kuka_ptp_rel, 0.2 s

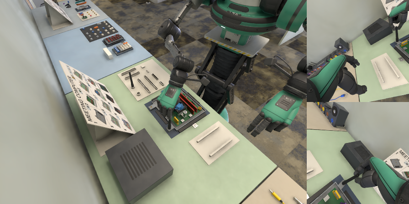R joints 50 11 -59 83 17 -70 46, 558 54 127, 9 4 -100, 97 22 9, 0, tips 9 40 124, 22 56 125, 6 45 69, -10 42 62, -21 41 56. L joints -6 57 12 129 49 -79 26, 413 329 212, 0 -1 -100, -100 1 0, 68, tips 16 -5 125, 23 -88 126, 6 -89 126, -10 -40 66, -21 -39 59. Torso joints 380. Base. Camera 846 295 703, -39 -47 -79, -72 69 -5

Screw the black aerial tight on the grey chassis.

R: SET_thumb({thumb_x 1.0, thumb_y 1.3, thumb_z -1.7})
R: SET_index({index_x -1.5, index_y -0.9, index_z 0.0})
L: GRIP(68.3)
